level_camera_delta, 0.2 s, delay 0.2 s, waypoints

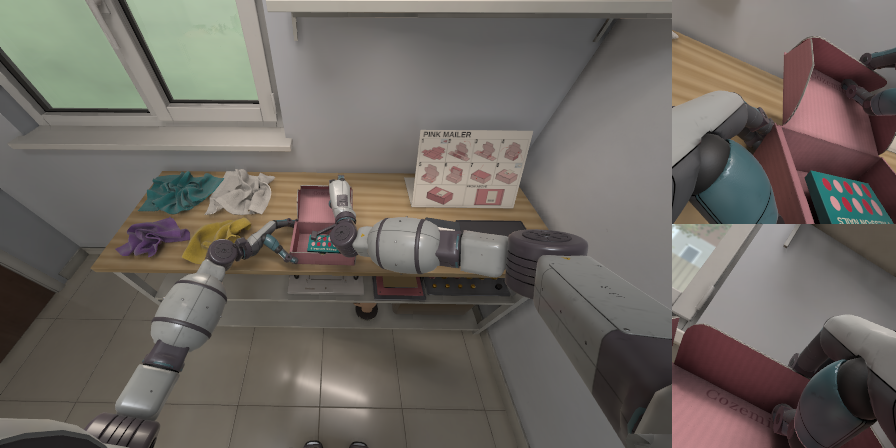R -2 617 682, -7 56 82, 2 -83 56, 0, tips 24 55 147, 32 70 156, 6 70 156. L -138 716 523, 89 46 0, 0 0 -100, 119, tips 22 21 147, 30 -136 150, 6 -130 154. Base. Head 1 50. Camera 1514, 0 77 64, 100 0 0

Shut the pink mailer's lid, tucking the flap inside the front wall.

R499503499500500499501t500508497i497478490m501488493 L501500501500500501500t498491502i500514505m500507500 B500500500 E498499
